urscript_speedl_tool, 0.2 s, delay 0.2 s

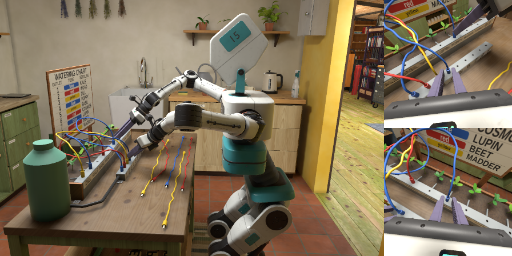R -372 459 1466, -68 70 -20, -31 -2 95, 24. L -272 501 1322, -64 64 42, 56 2 83, 24. Base. Camera 570, 0 27 96, 100 -1 0

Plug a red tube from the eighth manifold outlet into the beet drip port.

speedl(in_tool([0.101, 0.015, -0.188, 0.01, -0.37, -0.49]), a=5) # right
rq_move(207) # right
speedl(in_tool([0.018, -0.004, -0.081, 0.01, -0.25, 0.27]), a=5) # left
rq_move(207) # left
set_base([0.000, 0.000, 0.00])
